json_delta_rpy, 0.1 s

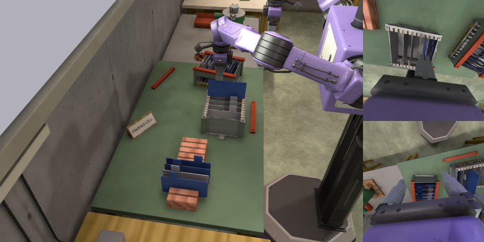R 320 -240 292, 0 0 -100, 0 100 0, 94. L 506 -7 198, 0 0 -100, 3 -100 0, 1. Base. Camera 406 1103 944, 17 -73 -66, -98 -21 -2

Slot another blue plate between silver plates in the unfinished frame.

{"left": {"position": {"x": 0.0, "y": 0.0, "z": -9.9}, "grip": 0.00}}
